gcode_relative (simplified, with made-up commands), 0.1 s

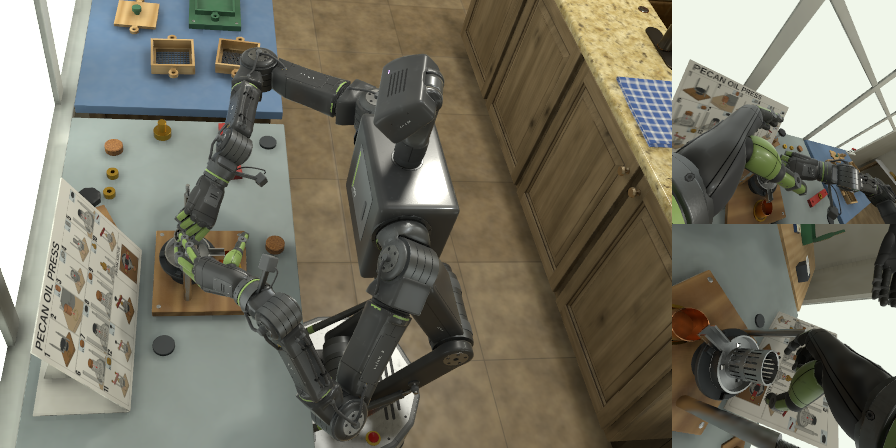R 482 -4 173, 61 0 -79, 0 100 0, 47, tips 15 4 124, 15 89 124, 6 43 74, -10 40 65, -22 40 59. L 421 171 370, 3 -98 -21, -100 -3 2, 96, tips 15 12 123, 21 -106 124, 4 -106 125, -13 -107 122, -28 -104 102. Base. Camera 441 1003 1447, -18 -62 -77, -98 11 15

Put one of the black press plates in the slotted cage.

T1 G91 G1 X-0.8 Y-0.3 Z0.5 A0.0 B0.3 C0.3 S46.3
T1 M100 (thumb) 0.0 1.1 -1.0
T1 M100 (index) 0.0 -1.5 -2.5
T1 M100 (little) 0.7 -0.2 1.2
